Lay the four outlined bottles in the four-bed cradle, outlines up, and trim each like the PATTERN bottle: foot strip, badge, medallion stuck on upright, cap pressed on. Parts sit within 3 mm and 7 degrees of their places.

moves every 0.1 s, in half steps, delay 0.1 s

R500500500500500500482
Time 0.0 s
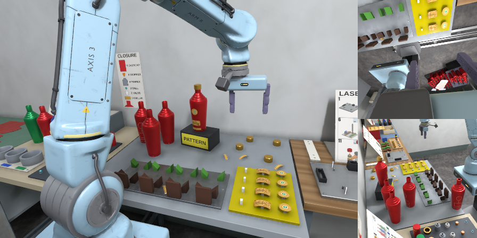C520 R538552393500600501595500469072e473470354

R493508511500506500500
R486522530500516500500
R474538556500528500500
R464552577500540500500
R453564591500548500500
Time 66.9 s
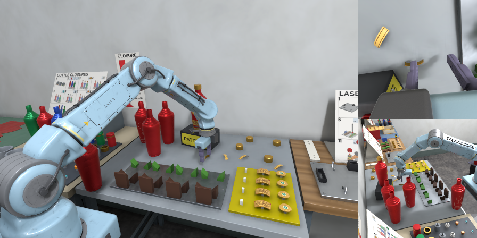C520 R526622461514599491446500416055e463526428

R499480543464500447500
R496478562470500453500
R496498553480500468500
R498518530489500483500
R500518512495500492500
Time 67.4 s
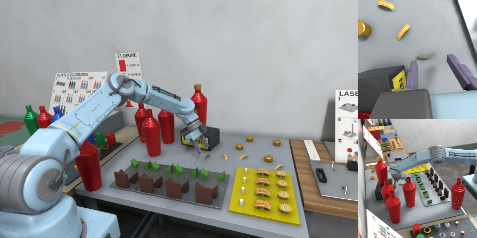C520 R525620471545584471446500416055e445540441

hold
hold
hold
hold
R508516495
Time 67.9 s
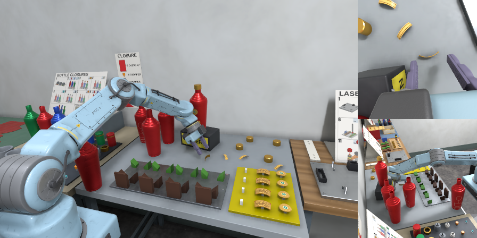C520 R525621472547583470446500416055e444544442

R519530488
R522534486
R516528488
R507518493
R501510494500500500485
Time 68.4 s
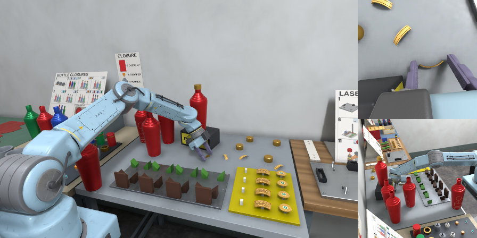C520 R529628469547583470446500416055e447548442

R498504497
hold
hold
hold
hold
R500498500501500502490
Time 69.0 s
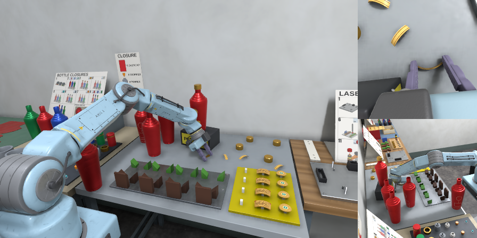C520 R529629469547583470446500416046e447548442

R500482500503500505500
R500468500509502514500
R502476499519502530500
R502492499530500547500
R500498500536500553500
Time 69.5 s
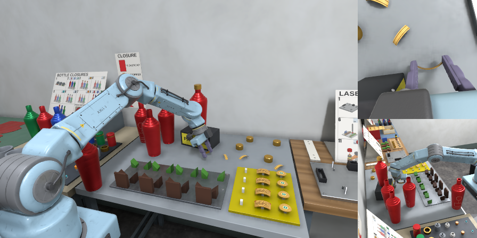C520 R529625469527594481445500416045e458538435

R498498501537500555500
R498500501537498557500
R498500501536498557500
R498500501538500556500
R498500501538500556500
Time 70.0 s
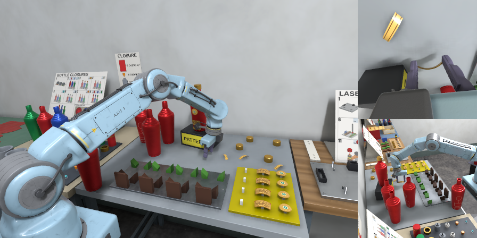C520 R529624469477596515446500416045e484537417

R498500501538500556500
R497500502536500557500
R498500501534500554500
R498504501531500544500
R500516500521500529500
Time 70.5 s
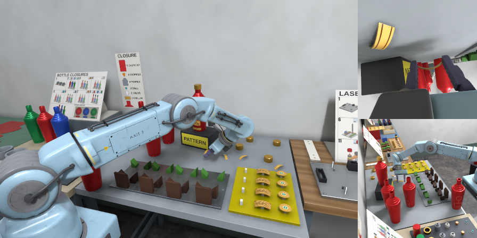C520 R528624469439569539446500416045e499552406

R500526500510500515500
R497524499504500507500
R497516499
R500506500
hold
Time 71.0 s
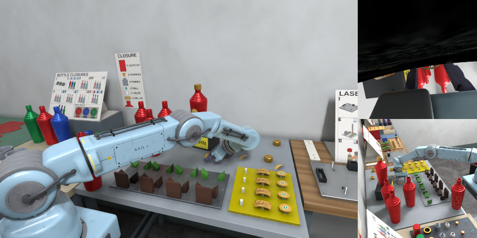C520 R528628469432559544446500416045e503566403

hold
R500500500500500500510
R500500500500500500509
hold
hold
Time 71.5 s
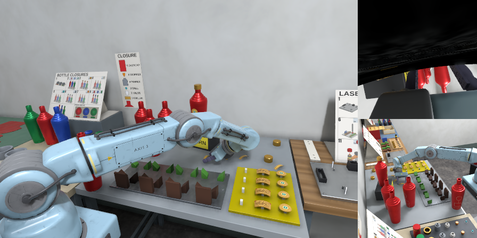C520 R528629469432559544446500416055e503566403

hold
R501498502
R502492503
R497476502497500499500
R487460499498502497500
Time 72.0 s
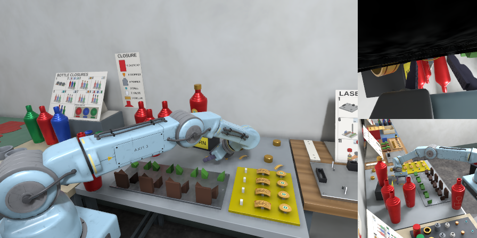C520 R528626470432559544446500416055e502564403

R472460497496502493500
R455470493494502490500
R448476493494502490500
R441470490492502488488
R429466486488504484500
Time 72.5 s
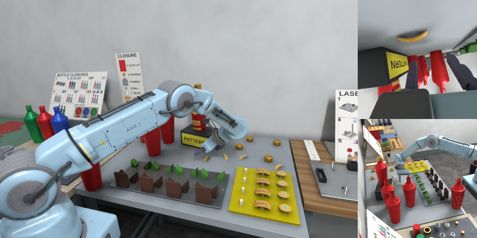C520 R516617468439567542444501417053e496536404

R417460484487504483500
R406456482485504481500
R396452481483504477500
R385446479481504477500
R386446478481506477500
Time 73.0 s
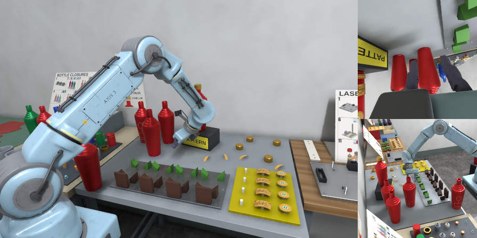C520 R489605463456583534440501420043e471504405

R386446478481506477500
R384446479481504477500
R387446479479504478500e379432473
R390448480479506478500e397442461
R392448479479506478500e415450452
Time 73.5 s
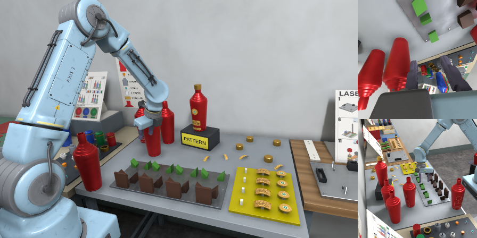C520 R461591457475594521436500423043e444486401

R394450479479506478500e428458451
R398452475478506476500e437466453
R406454467477506475500e444474457
R410454460475508471500e443480463
R413458446467510467500
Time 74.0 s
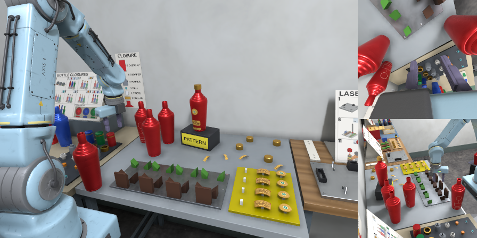C520 R431577448501600500431500428043e421474385

R418458434462512463500
R427462433462512463500
R438468435464510466500
R456490452471508476500
R474512474483506487500
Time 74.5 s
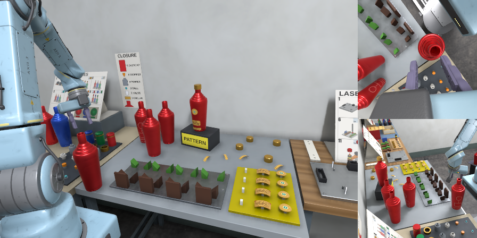C520 R413568431529590469425501434043e409473383

R489516490491502494500
hold
hold
hold
R504514495
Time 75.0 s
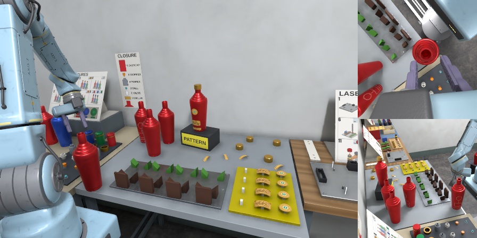C520 R411570430531588465425500434043e408474385

R509528487
R512534485
R510532486
R510530489
R508526490498502501493
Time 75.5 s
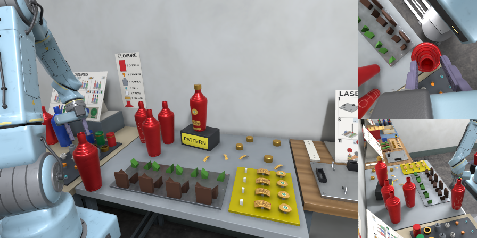C520 R414578427531588465425500434043e408475387

R504514491
R496504493501500502460
R495500496501498502465
R497500499500500500500
R500500500
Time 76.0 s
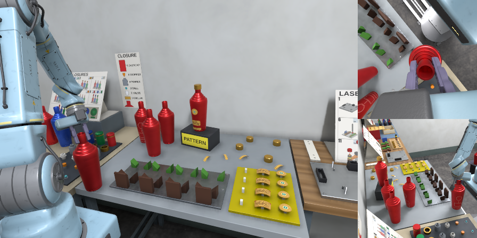C520 R414581425530588464424500435027e408476388

R500496500500500500500
R501474502
R504450507500496500500
R520436528501484502500
R539432554504470502500
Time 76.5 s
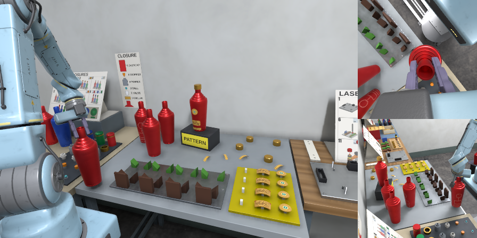C520 R415574426531588465426499433027e408474385

R558434579505456504500
R571440593503446505500
R584454587504440507500
R594468570505438511500
R607482541505438518500
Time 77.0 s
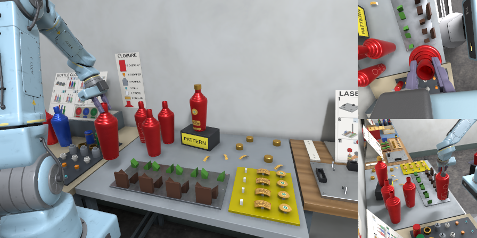C520 R433559448538592486465500406027e414473383

R611498515504440521500
R606508494502444522500
R597512485500450522500
R594516483497456521500
R591516480494456520500
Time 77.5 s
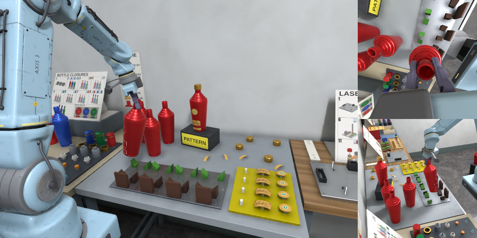C520 R462560450521598504517500401027e426472379

R591514480494456520500
R593514479491456520500
R598514478491452520500
R605516476488450519500
R613516473484448520500
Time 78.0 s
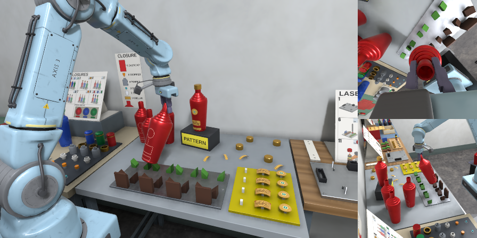C520 R488564444501600500557500418027e443477384

R618518473481444519500e601556528
R619518471481444519500
R614518470482448516500
R592522477485458510500
R563526484487472506500
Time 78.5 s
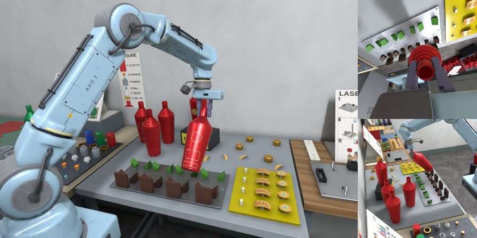C520 R520570436490597480590500456027e468492392

R530532491492486503500
R510532496
R500516500
hold
R498498501496498500500
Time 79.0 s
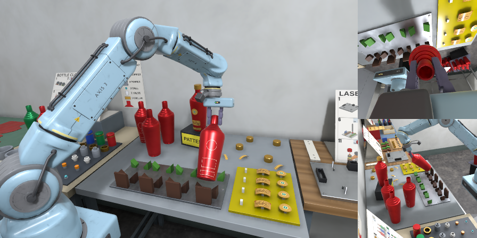C520 R526577435490596475594500465027e475500395

R497496499
hold
hold
R498518501
R499538503
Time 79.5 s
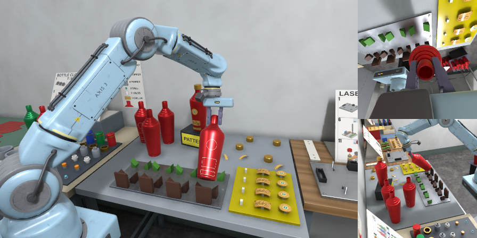C520 R526577435491596475594500465027e475500395

R502546511497500502500
R505544516494500502500
R507546522
R509554525498500501500
R509558522501500502500
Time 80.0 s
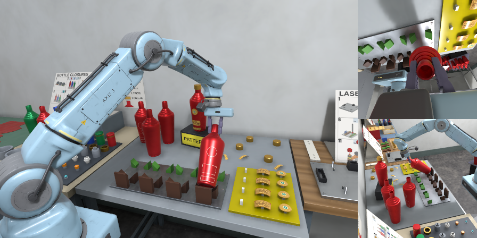C520 R527590440489595470594500466027e480510403

R508560521501500502500
R508562516504502500500
R507560515503502498500
R506556513502500499500
R505556511
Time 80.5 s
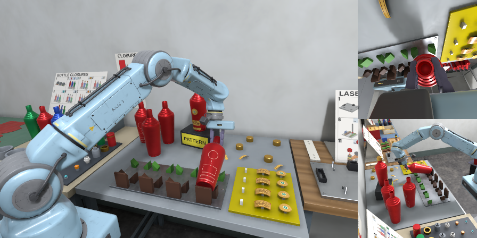C520 R529604444488594468594500465027e483520408

R504558510503500501500
R503556508502500499500
R500548500502500499500
R498534494501500497500
R500520493496500483500
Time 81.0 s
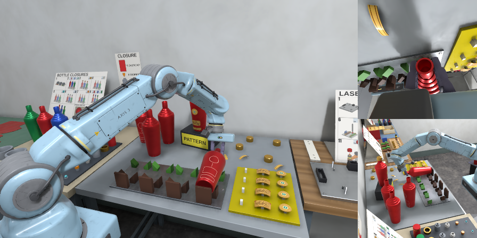C520 R530618446488594467594500466027e486530412

R504512495492500469500
R504504500491500468500
R506502498492500472500
R504500500495500482500
hold
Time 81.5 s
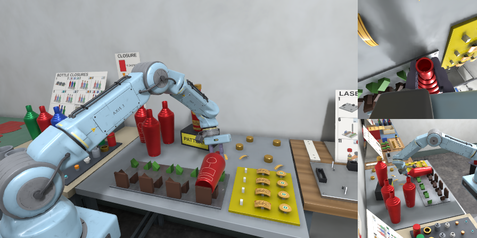C520 R530620445510591459591475467027e478528418

hold
hold
R500502500500500500512
hold
hold
hold
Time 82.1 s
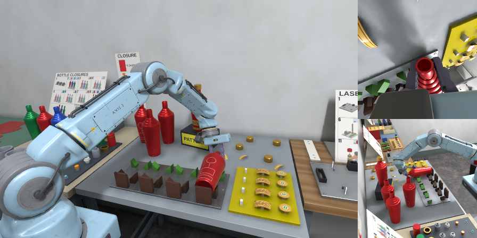C520 R531621445510591459591474466035e478528418

R500500500
R497498502
R493492507
R491474515
R486456523502498499503
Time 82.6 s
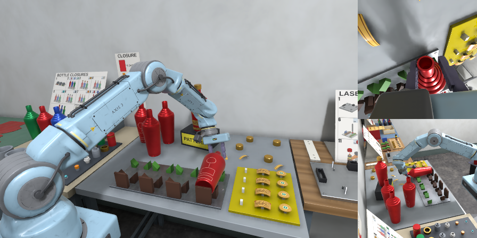C520 R529618446511591459591474466039e477527418

R464438530509494499500
R439426539516490499500
R422416545523486499500
R414416548526486500500
R410414548524486501500e448418459
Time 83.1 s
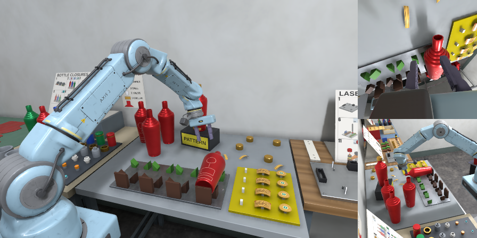C520 R513598457515596476593478471042e465507413

R407412547524484501500
R409414546524484501500
R408416549525486503500
R408420556527486504500
R406428565527484504500
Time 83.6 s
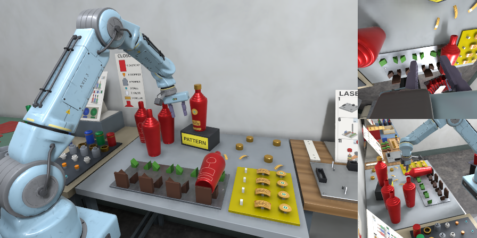C520 R490576469515599499597485480042e453492404

R403446578528484506500
R406468591528484506500
R412486601527484504500
R413500605526484507500
R412506608526484507500
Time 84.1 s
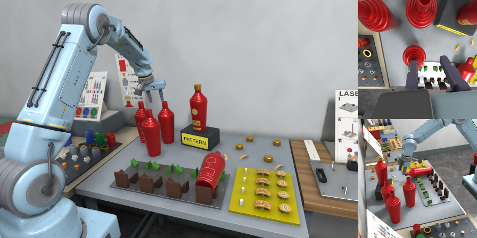C520 R464566493509596526599493492042e444488404

R417506608526486507500
R424504596523488507500
R439508579519490507500
R459518552512492504500
R482528528508496502500
